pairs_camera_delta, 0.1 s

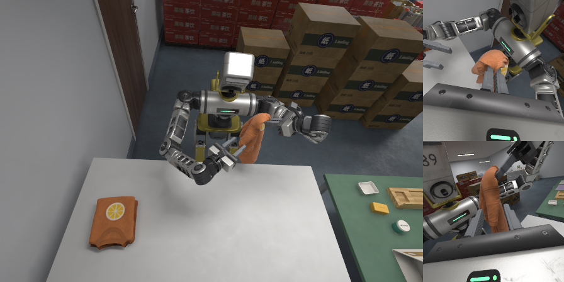R 108 13 888, 70 -52 49, 71 60 -37, 44. L 236 -78 902, -67 -11 73, 65 -55 52, 5. Base. Camera 1892, 10 -61 -78

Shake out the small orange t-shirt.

R: position x=+22 y=-2 z=+2 rotation rx=+2.6 ry=-2.7 rz=-6.6 | L: position x=+0 y=+0 z=+0 rotation rx=+0.0 ry=+0.0 rz=+0.1 grip=-5 | base forward=+0 left=+0 turn_left=+0.0
